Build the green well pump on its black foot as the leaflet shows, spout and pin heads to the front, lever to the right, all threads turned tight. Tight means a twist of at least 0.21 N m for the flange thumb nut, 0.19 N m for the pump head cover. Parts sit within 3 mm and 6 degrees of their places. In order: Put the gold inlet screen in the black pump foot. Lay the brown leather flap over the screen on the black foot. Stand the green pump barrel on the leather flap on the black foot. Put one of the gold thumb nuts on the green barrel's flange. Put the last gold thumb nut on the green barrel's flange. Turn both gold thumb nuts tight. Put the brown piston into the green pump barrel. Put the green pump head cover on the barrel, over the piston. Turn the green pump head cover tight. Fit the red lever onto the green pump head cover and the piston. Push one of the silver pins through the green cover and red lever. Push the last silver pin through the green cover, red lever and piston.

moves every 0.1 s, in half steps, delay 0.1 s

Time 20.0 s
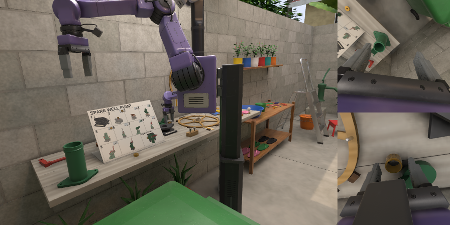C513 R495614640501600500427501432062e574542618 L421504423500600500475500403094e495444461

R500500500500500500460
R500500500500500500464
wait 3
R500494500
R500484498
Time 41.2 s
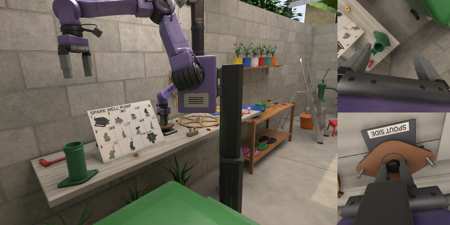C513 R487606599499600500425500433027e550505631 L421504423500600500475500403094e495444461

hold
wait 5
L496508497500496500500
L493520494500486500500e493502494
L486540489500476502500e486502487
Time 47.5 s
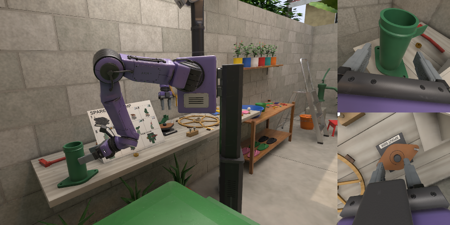C513 R492577598503597474410491457044e573528624 L400591449406534505505500600094e451497410

L446520503
L446518503
L453518502
L461514502
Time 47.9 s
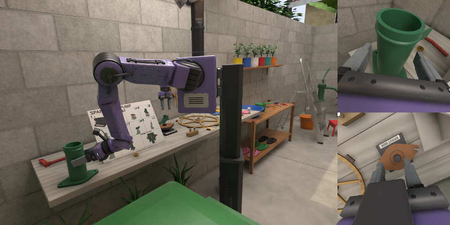C513 R492577598503597474410491457044e573528624 L391594449406534505505500600094e450500411

L471510502
L482506500
hold
L496502499
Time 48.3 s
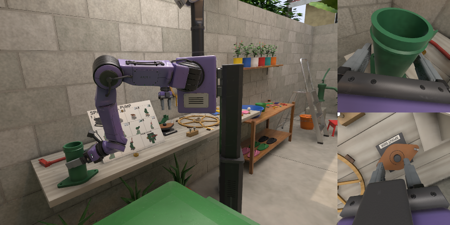C513 R492577598503597474410491457044e573528624 L387596449406534505505500600094e449502412

hold
hold
hold
L500500500500500500466
hold
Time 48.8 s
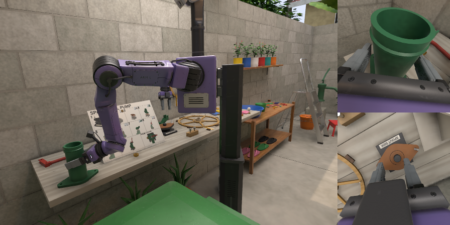C513 R492577598503597474410491457044e573528624 L387596449406534505505500600079e449502412

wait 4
L500496500
L500494500
L500488500
R502500500 L500480500e502484500
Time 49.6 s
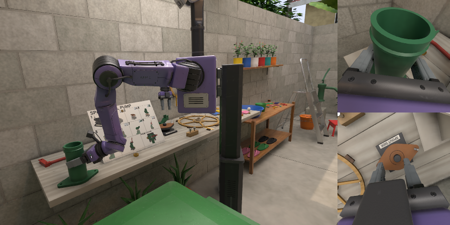C513 R491577598503597474410491457044e573528624 L387596449406534505505500600077e449501412

L500466500
L500450500
L500442500
L502430502
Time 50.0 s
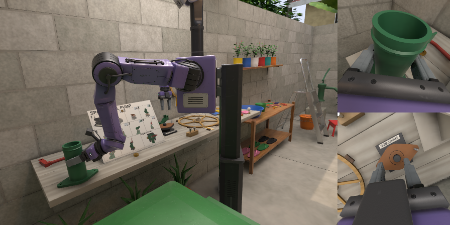C513 R491577598503597474410492457044e573528624 L387593449407537505505500600076e450497411

L501434504
L503446505
L503460505
hold
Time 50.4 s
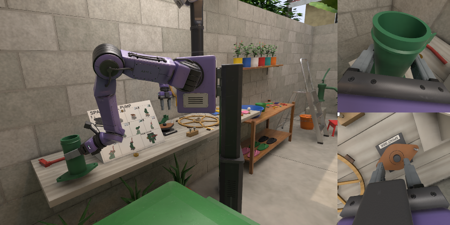C513 R491577598503597474410492457044e573528624 L386585449407536505505500600076e453492408

hold
hold
hold
hold
hold
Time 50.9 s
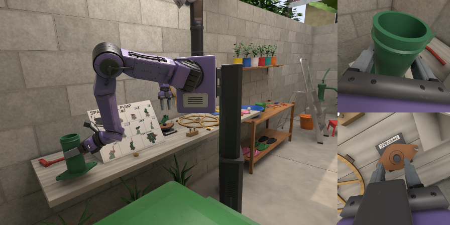C513 R491577598503597475410492457044e573528624 L386585449407536505505500600076e453492408

L508486502
L510484502501500506500
L510482502
hold
hold
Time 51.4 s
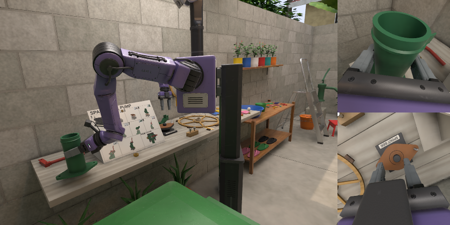C513 R491577598503597475410492457044e573528624 L387584449406535505505500600076e453492408

hold
L505488503
hold
L507484506
L509476508501504504500
L511464517501510504500
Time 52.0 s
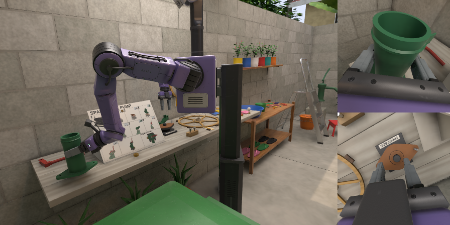C513 R491577598503597475410492457044e573528624 L387584450406535505505500600076e453491408

L515448526501518504500
L519430539501526504500
L524414550501534504500
L528396561503542505500e555438460
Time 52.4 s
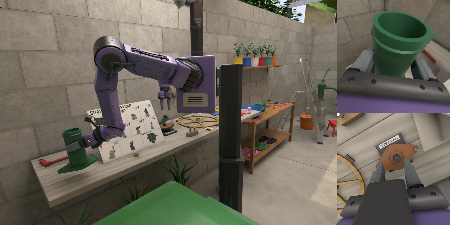C513 R491577598503597474410492457044e573528624 L389576454408535517518500598076e457486404

L534382572503550505500e566434456
L539372579501556506500e575436454
L542368584501558506500e578448451
L542368584501560506500e578466447
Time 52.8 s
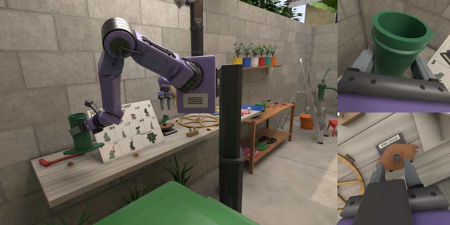C513 R491577598503597474410492457044e573528624 L393559466417535543546499589076e468475397

L544372585503560507500e574490440
L544376583503560507500e562520435
L543384580503558505500e547556428
L543388578503558505500e531592427
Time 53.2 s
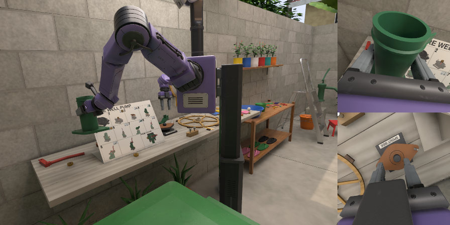C513 R491577598503597474410492457044e573528624 L400542480436535568573500568076e478475388

L544394574503556505500e511614439
L543396570503554505500e492614460
L542396566503556505500e477586485
L547392571505560505500e462560508
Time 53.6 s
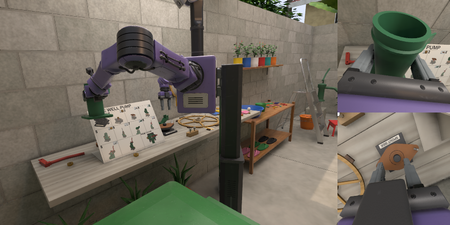C513 R491577598503597474410492457044e573528624 L406528492461536584591500542076e478490380

L550390574505564503500
L555392581507566504500
L555396581508566502500
L554406576508562502500
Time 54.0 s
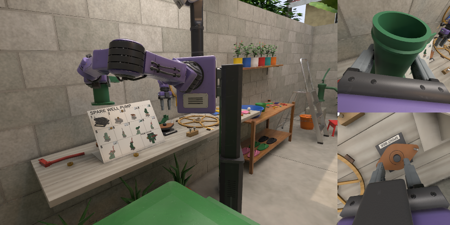C513 R491577598503597475410492457044e573528624 L413514503493536593600501508076e469492386

L547416567506554501500
L540430553506544501500
L531444539506532501500
L523460525506522499500
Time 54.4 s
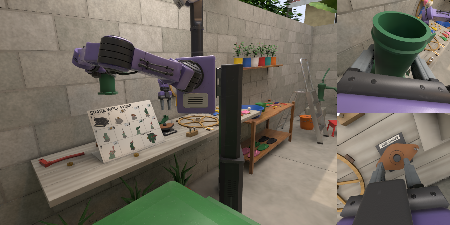C513 R491577598503597474410492457044e573528624 L419504513518536592598502480076e461488396

L514472513
L509480504504506499500
hold
hold
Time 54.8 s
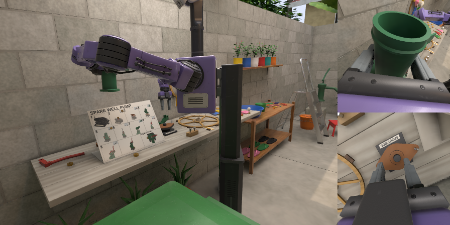C513 R491577598503597474410492457044e573528624 L420502515523535591597502475076e460488399

L506488499505500497500
hold
hold
L505488497503500496500
B500500496
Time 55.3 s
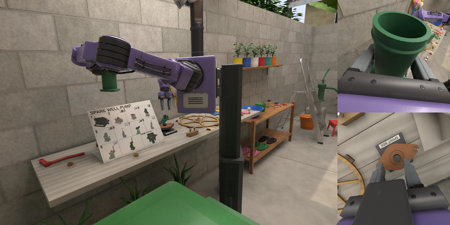C513 R491577598503597474410492457044e573528624 L420502515523535591597501475076e460488399

B500500489
B500500479
R506498501500502500500 L506490501 B500500469
L508490503 B500500460
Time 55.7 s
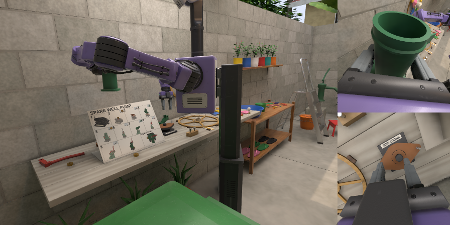C513 R495577600502597474409492460044e580528622 L421502519527534590596500471076e455488404

B500500452
R506500501 B499500445
L506488499 B499500438
L506488498504500498500 B499500432
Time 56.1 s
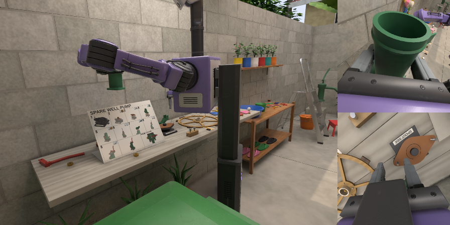C513 R511577607499597474404492474044e599528616 L426502538539535585591500458076e442488419

B500500426
R506498500 B500500422
B500500418
L506488497 B499500415
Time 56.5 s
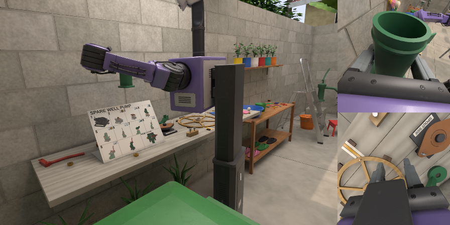C513 R536577612493597475400492495044e625529602 L438502563556534575580500440076e429488444

B499500413
B499500412
B500500413
B500500414
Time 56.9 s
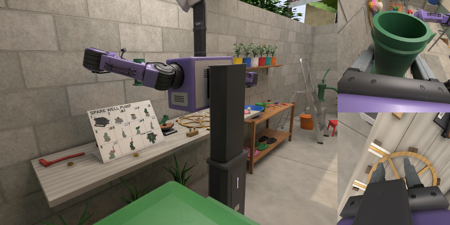C513 R566577611487597477402492520044e649529579 L459502588573534559563500422076e420488475

B500500417
B499500420
B499500425
B499500430
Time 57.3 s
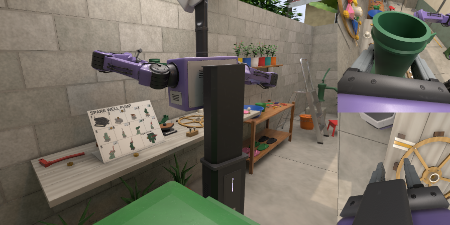C513 R590577605483597480409492540044e663529560 L480502605584534543545500411076e419488498

B500500436
B500500443
B500500450
R498498496 L495490493 B500500458
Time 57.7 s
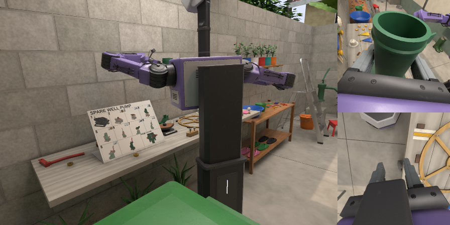C513 R610577595479597484418492556044e673529538 L503502615590534526528501404076e422488522

R498498496 B500500467
L496488492 B500500476
L496488492 B500500485
L495488494
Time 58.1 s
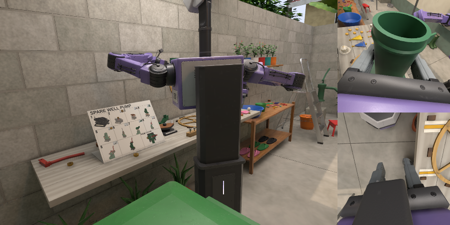C513 R620577588478597486424492564044e677528524 L515502619593534516517501402076e426488536

R500498497
hold
hold
hold
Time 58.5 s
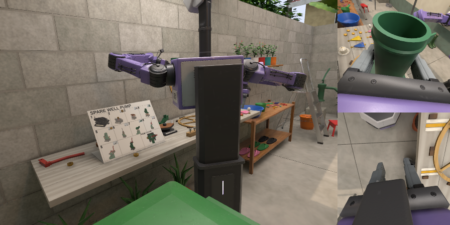C513 R620577588478597487424492565044e677528524 L515502619593534516517500401076e426488536

hold
R488498499499502502500 L495498486
R468496504496506502540 L489506477
R436494510493512507540 L474524464
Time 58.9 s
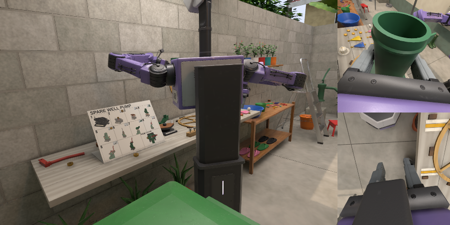C513 R619577589477596486425492566058e677527526 L515503618593534516517501401076e425489535

R406492518487516511536 L460538456
R375492523485522514500 L443558452
R355490531481526516500 L431572452
R339492535482530519500e428344658 L423586459500502497500
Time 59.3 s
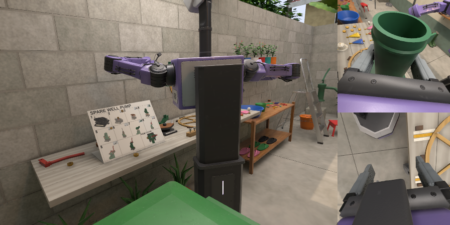C513 R602576592470593481432493573094e676508544 L508512612593534516517501401076e420493528

R331494536480532520500e411382648 L422594468500504497500
R325496537481534523500 L429602476499510494500
R325496537481534526500 L439606478500518493500
R326498540482534529500 L452610475499524492500
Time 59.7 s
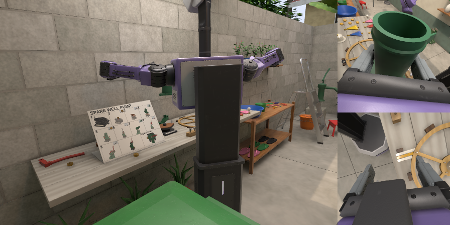C513 R576576599457587477447496584094e661492566 L496529608594533512513501401076e417500523

R326498540482536532500 L464614471499528492500e506540529
R326496542484536533500 L477616464499528492500e508542530
R330494545484538533500 L486618458499524492500e507542527
R342492544485536534500 L494612456499518494500e505538521
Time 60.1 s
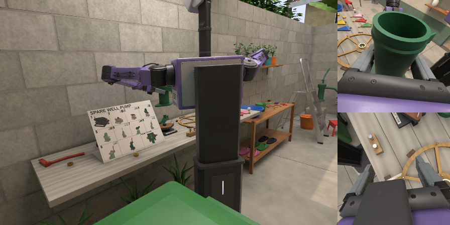C513 R548576606440577479464498593094e646494580 L491549604595530498498500400076e418507528

R362492541488534531500 L499602460498512496500e507532515
R394494534491528526500 L502584470e506532512
R425494525493522520500 L504566478
R458494514 L502542487
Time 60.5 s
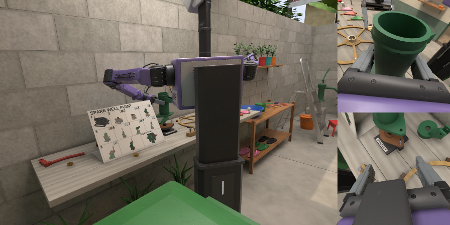C513 R529575612427567484479500598094e636500587 L490565600595529493493500400076e419512530

R481494506 L503524490
L502508494500500497500
R500496497500502503500
hold
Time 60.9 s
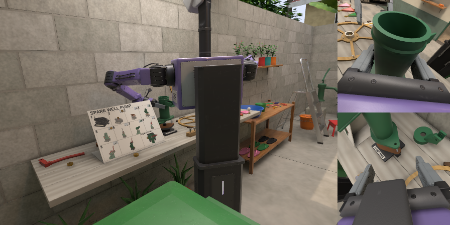C513 R526575613425565486482501598094e635501588 L490570599595530493492500400076e420514531

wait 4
R504496495
R505496494
hold
hold
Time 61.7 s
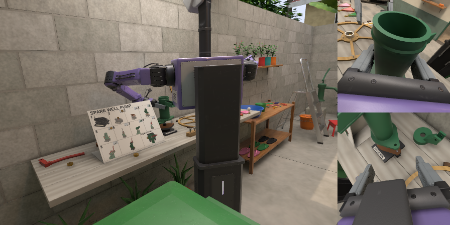C513 R526575613425564486483500598094e636501588 L490570599595530493492500400076e420514531

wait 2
L501490496
L498490496498498496500
L496494495
L495496496500496497500
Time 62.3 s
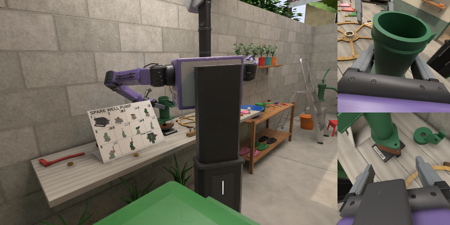C513 R527575613425564486483500598094e636501587 L490570599595529493493500400076e419514531

L495500496501496496500
L498502496
L501502496
L501504496
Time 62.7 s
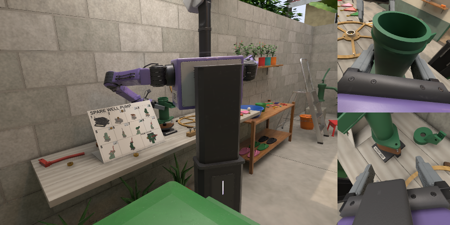C513 R527575613425564486483500598094e636501587 L489572599596529495495500400076e419515530

L502504497
L501504496
L501504496
L501504496
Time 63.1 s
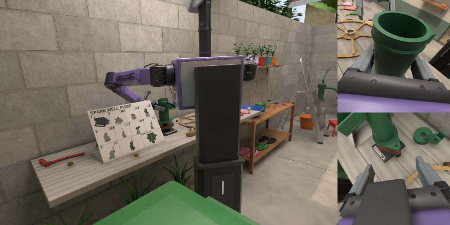C513 R527575613425564486483500598094e636501587 L489574599596529495495500400076e420515531

L501504496
L502504497
L502506497
L502506497
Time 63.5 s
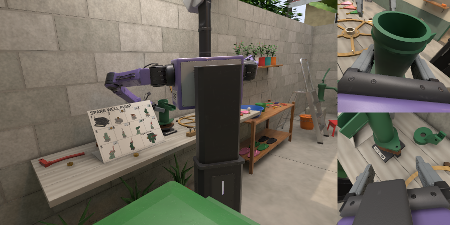C513 R526575613425564486483500598094e636501588 L489577599596529495495500400076e420516532

L502504497
L501504496
L501504496
L501504496
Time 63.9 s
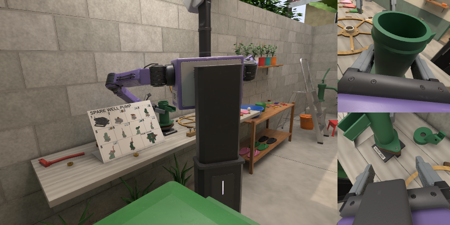C513 R527575613425564486483500598094e636501587 L489579599596529495495500400076e421517533

L502504497
L502504497
L502504497
L501504496
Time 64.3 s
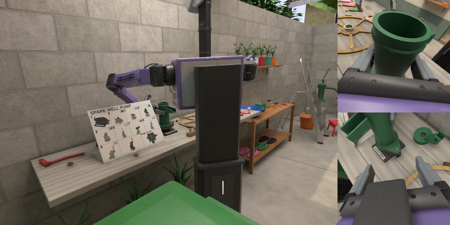C513 R527575613425564486483500598094e636501587 L489582599596529495495500400076e421518534

L501502496
L500502497500500497500
hold
L500492497
